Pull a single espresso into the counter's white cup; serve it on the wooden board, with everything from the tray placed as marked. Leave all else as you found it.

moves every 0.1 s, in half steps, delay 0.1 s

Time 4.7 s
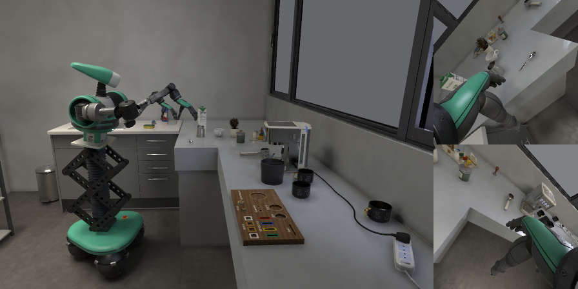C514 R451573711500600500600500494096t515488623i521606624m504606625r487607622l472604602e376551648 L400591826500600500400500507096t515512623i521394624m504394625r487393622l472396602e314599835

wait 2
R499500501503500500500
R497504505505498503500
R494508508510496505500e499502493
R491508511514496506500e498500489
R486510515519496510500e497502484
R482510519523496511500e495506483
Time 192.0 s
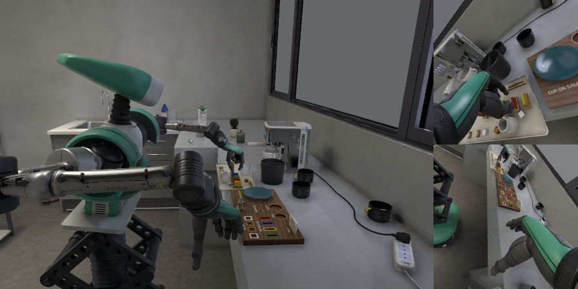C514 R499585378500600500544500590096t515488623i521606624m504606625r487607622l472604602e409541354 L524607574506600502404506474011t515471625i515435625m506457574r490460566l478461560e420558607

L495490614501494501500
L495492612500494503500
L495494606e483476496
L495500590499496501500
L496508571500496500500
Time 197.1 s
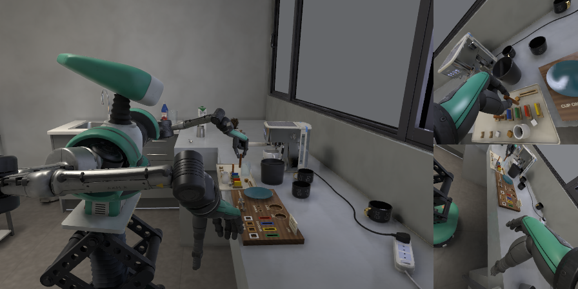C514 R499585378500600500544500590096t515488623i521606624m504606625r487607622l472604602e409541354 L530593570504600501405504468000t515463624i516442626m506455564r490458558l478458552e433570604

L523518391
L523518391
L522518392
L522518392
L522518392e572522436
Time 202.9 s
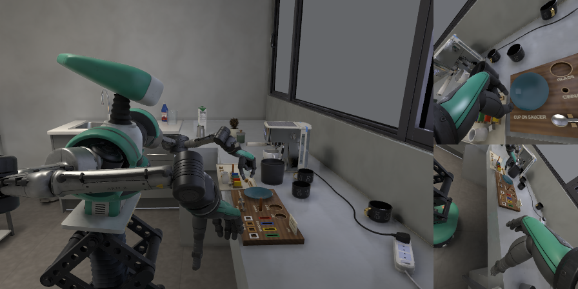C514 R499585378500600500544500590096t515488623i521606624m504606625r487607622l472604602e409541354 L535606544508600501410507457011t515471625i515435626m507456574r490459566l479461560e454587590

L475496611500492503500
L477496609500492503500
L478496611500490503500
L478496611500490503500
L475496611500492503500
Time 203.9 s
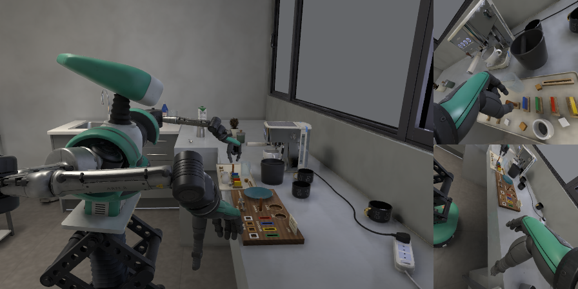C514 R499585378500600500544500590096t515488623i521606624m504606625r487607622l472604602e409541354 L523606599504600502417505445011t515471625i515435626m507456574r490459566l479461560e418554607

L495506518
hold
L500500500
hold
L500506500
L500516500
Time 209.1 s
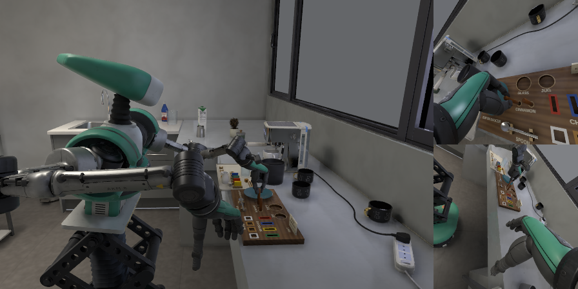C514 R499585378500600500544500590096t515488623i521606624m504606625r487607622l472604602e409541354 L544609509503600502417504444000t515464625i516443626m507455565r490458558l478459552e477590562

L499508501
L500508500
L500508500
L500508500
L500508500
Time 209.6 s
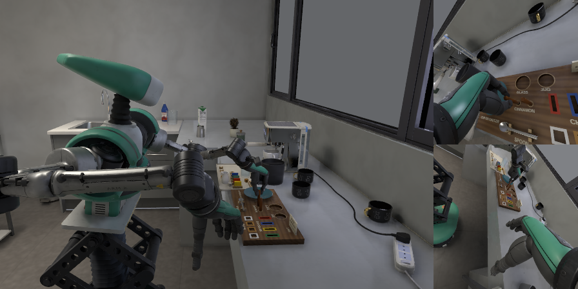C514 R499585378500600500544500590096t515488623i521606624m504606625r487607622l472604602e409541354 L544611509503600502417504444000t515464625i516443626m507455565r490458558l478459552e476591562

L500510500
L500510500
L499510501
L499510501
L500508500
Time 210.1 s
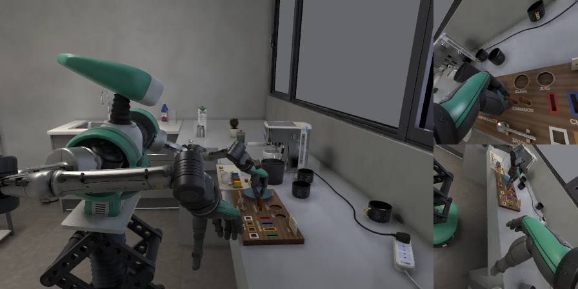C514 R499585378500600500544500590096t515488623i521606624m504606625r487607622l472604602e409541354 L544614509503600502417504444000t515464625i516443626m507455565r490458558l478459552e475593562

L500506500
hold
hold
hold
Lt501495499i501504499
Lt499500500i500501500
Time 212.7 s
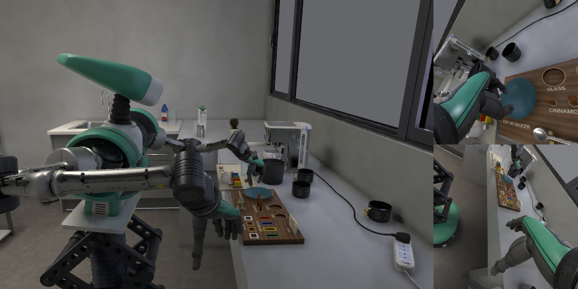C514 R499585378500600500544500590096t515488623i521606624m504606625r487607622l472604602e409541354 L542610536497599512415503448015t515474624i515432625m506456574r490460566l479461560e467587578

L492516609514506509500e453478558
L494516610512504508500e450478552
L492516609512504508500
L494514610512506508500
L493518606512506508500
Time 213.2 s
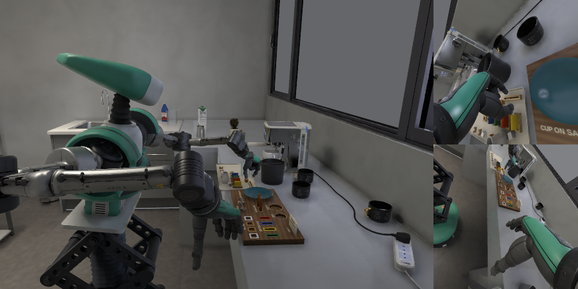C514 R499585378500600500544500590096t515488623i521606624m504606625r487607622l472604602e409541353 L540614565490597524412502453015t515474624i515432625m506456574r490460566l479461560e455582592

L493518600512504508500
L494522578511504506500
L497532545
L498530518
hold
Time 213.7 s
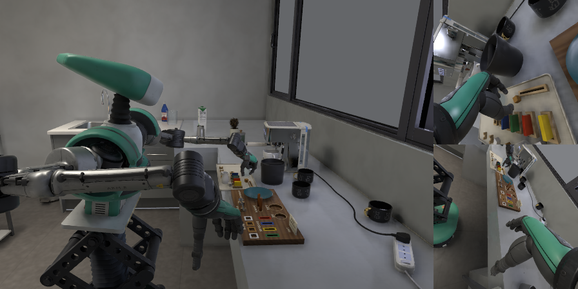C514 R499585378500600500544500590096t515488623i521606624m504606625r487607622l472604602e409541353 L539620582486594531410502456015t515474624i515432625m506456574r490460566l479461560e448580596

L500502500
hold
hold
L500510500500502500500
L500522500500504500500
L500526500
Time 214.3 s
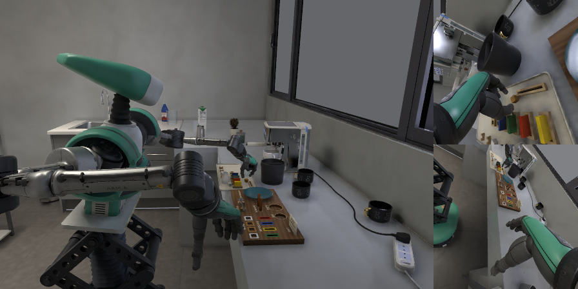C514 R499585378500600500544500590096t515488623i521606624m504606625r487607622l472604602e409541353 L539622582487594531410502456015t515474624i515432625m506456574r490460566l479461560e448581596

L500522500
hold
L500504500
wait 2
Lt500495500i500505500
hold
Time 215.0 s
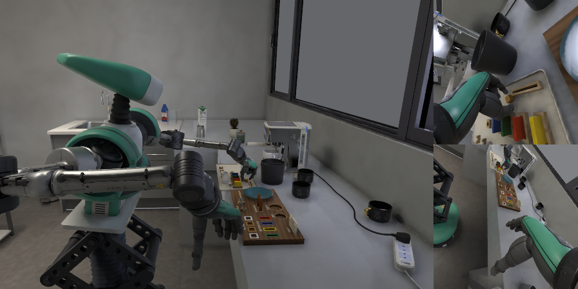C514 R499585378500600500544500590096t515488623i521606624m504606625r487607622l472604602e409541353 L540626582487594531410502457014t515474624i515432625m506456574r490460566l479461560e447582596

hold
Lt500496500i501505500
Lt500496500i501505500
Lt500496500i501505500
Lt500499499i500502499
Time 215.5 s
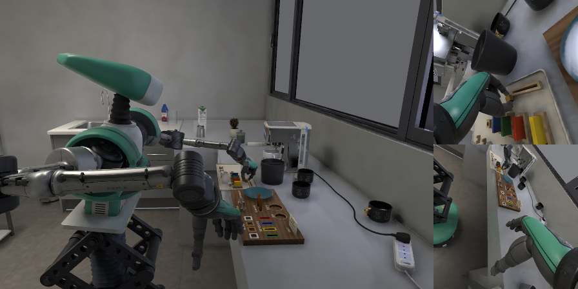C514 R499585378500600500544500590096t515488623i521606624m504606625r487607622l472604602e409541353 L540626582487594531410502457005t515468625i516439626m506456574r490460566l479461560e447582596

Lt501494498i501506498m500500498r500499498l500500498
L500490500t501493498i501506498m500500497r500500497l500500497
L500472500i501506498m500500497
L499456487m500500497r500500497l501500497
L498450464497502497500m500500497r500500497e511486501
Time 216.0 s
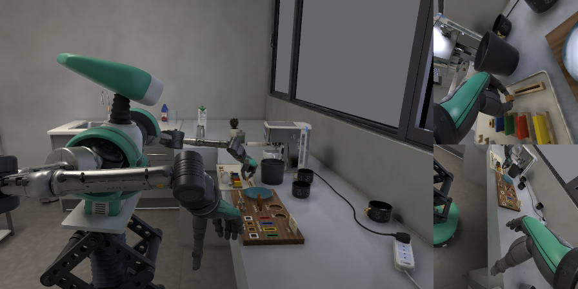C514 R499585378500600500544500590096t515488623i521606624m504606625r487607622l472604602e409541353 L540621581487594531410502457004t515467624i516440625m506456571r490460563l479461557e448581596

L497458436495504494500m500500497r500500497l501499498
L495470413492506494500m500500497r500500497l500499498
L494482398492506494500
L492488392495506494500m500500497r499499498l500499498
L489490389496506496500
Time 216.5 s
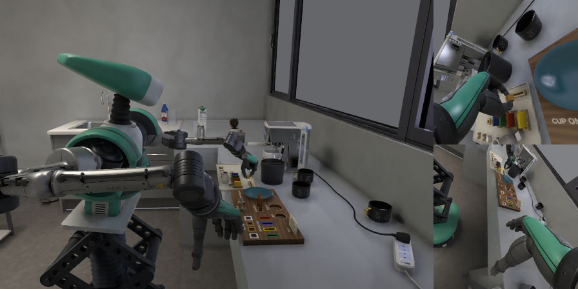C514 R499585378500600500544500590096t515488623i521606624m504606625r487607622l472604602e409541354 L538614562493596526408504461004t515467624i516440625m507456567r491460559l479460554e452581594

L489490389500506497500e549518459
L488492387504508499500t501493498m500500499r500499499l500499499e555514451
L486492389507508499500
L486492389508508500500
L486492389508508503500
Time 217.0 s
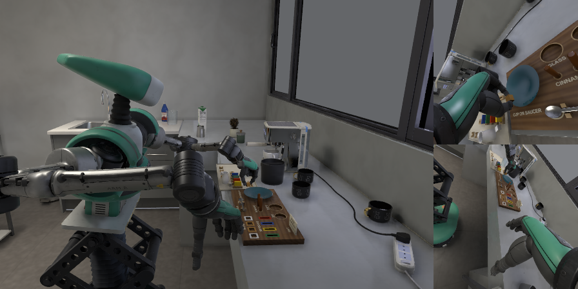C514 R499585378500600500544500590096t515488623i521606624m504606625r487607622l472604602e409541354 L535612531497595530406508467004t515467624i516440625m507456565r490458557l478458552e468587578

L488490387507510502500e557502422
L491490388505512503500e558474430
L494486388503514503500e559452434
L493484391501516504500e552452432
L495486392501516504500e541468426
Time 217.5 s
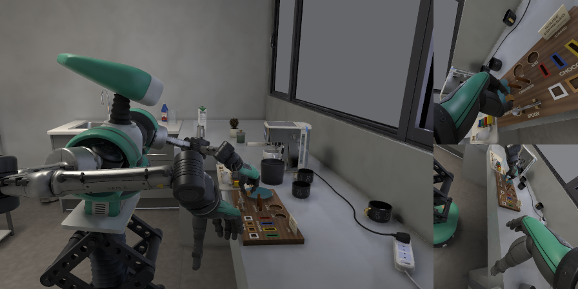C514 R499585378500600500544500590096t515488623i521606624m504606625r487607622l472604602e409541354 L533609502498594535403506478004t515467624i516440625m507456565r490458557l478458552e482581559

L497486395498516504500e533478423
L499494399497516505500e527470428
L500504406497516505500e523460436
L498520426497514503500e517460453
L498544456499508501500e509476474
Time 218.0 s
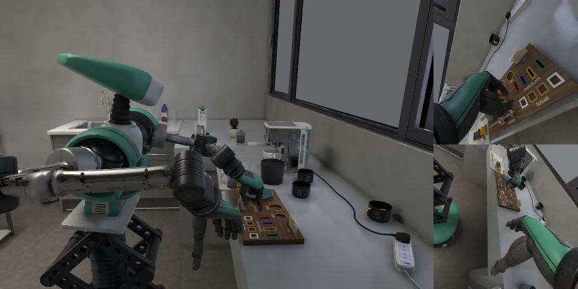C514 R499585378500600500544500590096t515488623i521606624m504606625r487607622l472604602e409541354 L532609477499594535400502492004t515467624i516440625m507456565r490458557l478458552e489572541

L500556482e501498489
L500554494
L500540500
hold
L500504500
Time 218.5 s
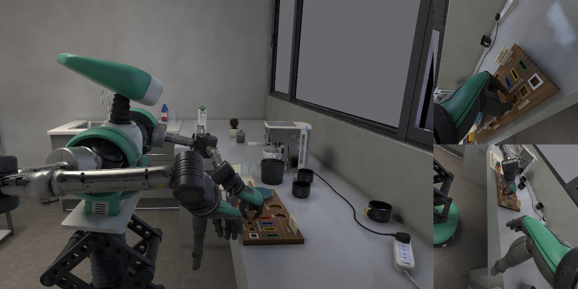C514 R499585378500600500544500590096t515488623i521606624m504606625r487607622l472604602e409541354 L532620474499594534400502493004t515467624i516440625m507456565r490458557l478458552e489574539

hold
hold
L499500501500502500500
L499504501
L497508500
L497508500
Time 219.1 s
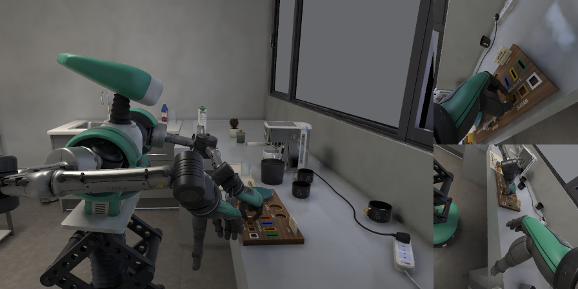C514 R499585378500600500544500590096t515488623i521606624m504606625r487607622l472604602e409541353 L532621474500594534400502494004t515467624i516440625m507456565r490458557l478458552e489574540

L500506500
L500506500
L500506500
L499508501
L500506500
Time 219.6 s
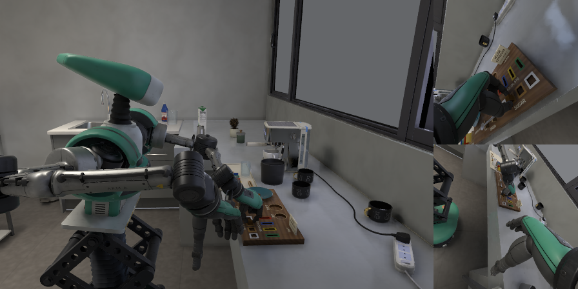C514 R499585378500600500544500590096t515488623i521606624m504606625r487607622l472604602e409541353 L532623474500594534400502494004t515467624i516440625m507456565r490458557l478458552e488575540

hold
L500500500
hold
hold
hold
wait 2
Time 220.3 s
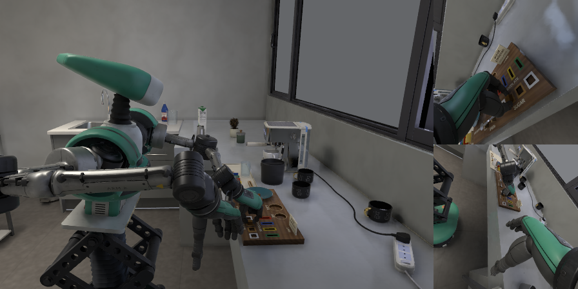C514 R499585378500600500544500590096t515488623i521606624m504606625r487607622l472604602e409541353 L532623474500594534400502494004t515466624i516440625m507456565r490458557l478458552e488575540

Lt501497499i500504499
Lt500499500i500501500
Lt500501500i500499500
Lt500502500i500498500
Lt500502500i500498500
Lt500503500i500497500
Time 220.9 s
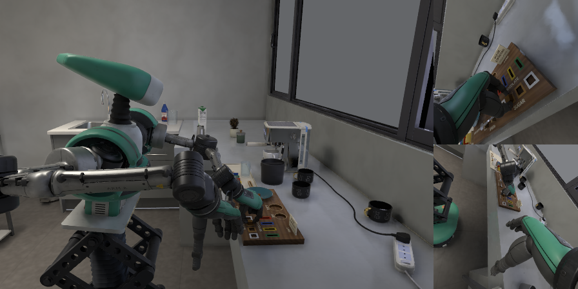C514 R499585378500600500544500590096t515488623i521606624m504606625r487607622l472604602e409541353 L532623474500594534400502494007t515468624i516438625m507456565r490458557l478458552e488575540

hold
hold
L500496500t501502500i500498500
L500486500
L500484500m500500502r500500502l500501501
L499490501i499500500m500501505r500502503l500502504
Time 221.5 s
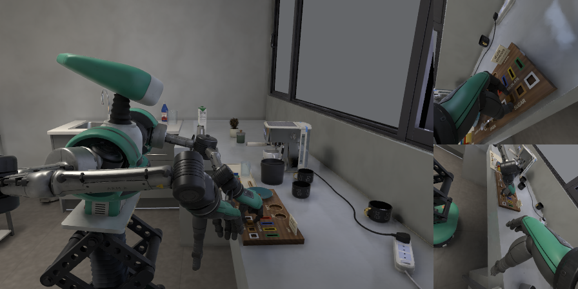C514 R499585378500600500544500590096t515488623i521606624m504606625r487607622l472604602e409541353 L532622474500594534400502494011t515471624i516435625m507456565r490458557l478458552e489575540

L499496501m500501507r500501506l500501503
Lm500502504l500500503
Lm500501503r500500504l500500503
L500496508t500506500i500494500m500500502l500500502
L496488522497502500500t500512500i500489500r500500502l500500502
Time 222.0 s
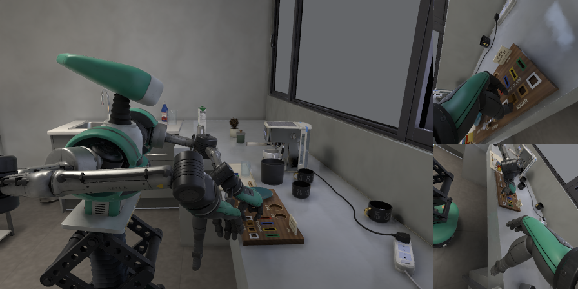C514 R499585378500600500544500590096t515488623i521606624m504606625r487607622l472604602e409541354 L532621474500594534400502494011t515472624i515434625m507458572r490460564l478460557e489575540

L492480548494504500500
L486480574493506501500i500494500m499499501r500500501
L482484594491506502500m499499501l501501502
L480488604491506502500m500499501e458492615
L480490607491506502500l501501501e447488617
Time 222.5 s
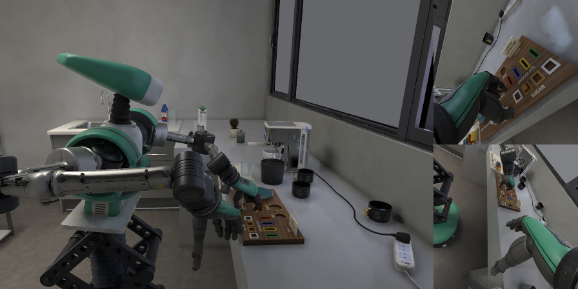C514 R499585378500600500544500590096t515488623i521606624m504606625r487607622l472604602e409541353 L529617488501595530400502498028t515483624i515423625m506457573r490460566l478460559e485574557

L480490607490508501500e433486617
L480490607489508502500e420486612
L481488608489506502500
L480490609491506502500
L480490609491508502500
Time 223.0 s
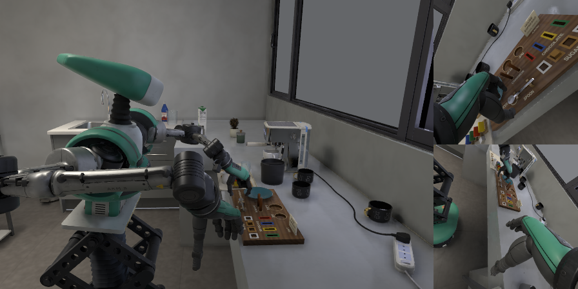C514 R499585378500600500544500590096t515488623i521606624m504606625r487607622l472604602e409541354 L524614518502598520400501505029t515484624i515423625m506456574r490460566l479461560e462570591

L480490609491508502500
L481488608490506501500
L481488608490506501500
L481490608489506502500
L480490609489506502500
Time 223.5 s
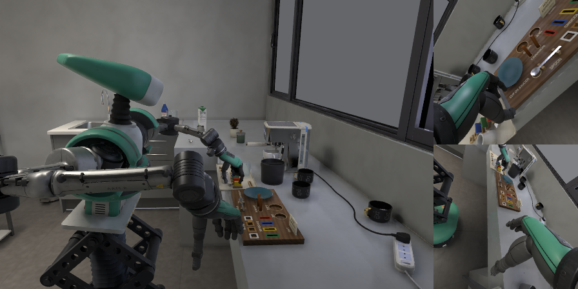C514 R499585378500600500544500590096t515488623i521606624m504606625r487607622l472604602e409541354 L519612546502599512401500512029t515484624i515423625m506456574r490460566l479461560e431562605

L481490608490506501500
L480492604490508501500
L482494600491508502500
L485498588493506501500
L488506567494504500500
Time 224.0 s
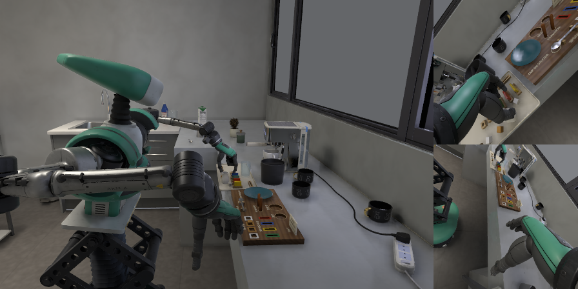C514 R499585378500600500544500590096t515488623i521606624m504606625r487607622l472604602e409541354 L514610572501600503402500518029t515484624i515423625m506456574r490460566l479461560e410554606

L492510542
L498506518499502501500
hold
L500500500
hold
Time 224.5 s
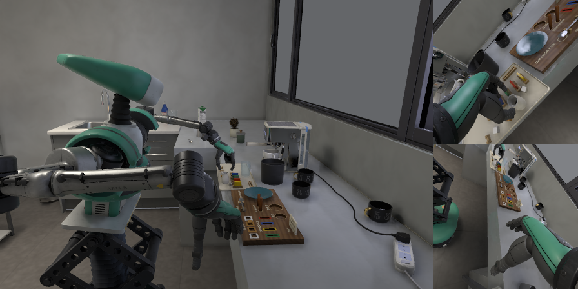C514 R499585378500600500544500590096t515488623i521606624m504606625r487607622l472604602e409541354 L513611579500600500402500520029t515484624i515423625m506456574r490460566l479461560e408553606

L499506499
L499516499
L499524499
L500526500
L500526500
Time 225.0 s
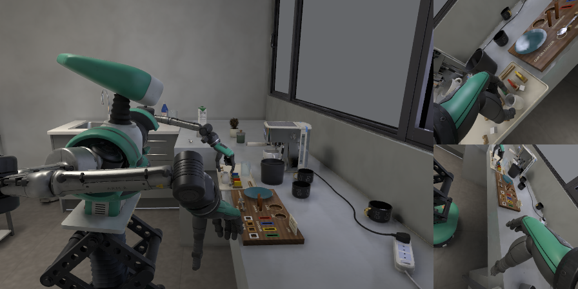C514 R499585378500600500544500590096t515488623i521606624m504606625r487607622l472604602e409541354 L513615579500600500402500520029t515484624i515423625m506456574r490460566l479461560e409553606

L500524500
L499520499
hold
hold
hold
